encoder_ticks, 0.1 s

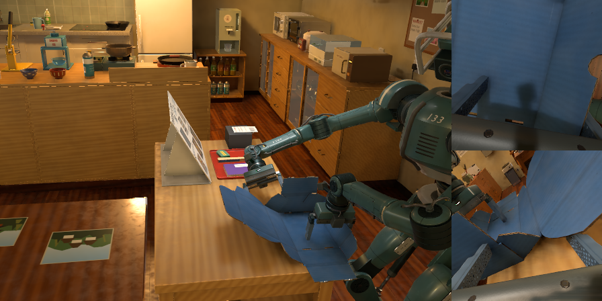R joints 56 35 -67 54 -41 75 -80, 539 -132 137, -8 94 -33, 94 -4 -33, 110. L joints 71 33 -93 110 -109 70 -13, 392 50 94, 3 -22 -98, -100 1 -4, 110. Torso joints 354. Base. Camera 882 1077 847, -14 -91 -40, -99 15 3
2684,2443,1291,2657,1585,2901,1143,110,2858,2425,988,3294,812,2847,1898,110,354,0,0,2048

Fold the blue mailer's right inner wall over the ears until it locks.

2695,2413,1296,2605,1592,2945,1116,70,2852,2413,992,3250,853,2849,1867,84,353,0,0,2048
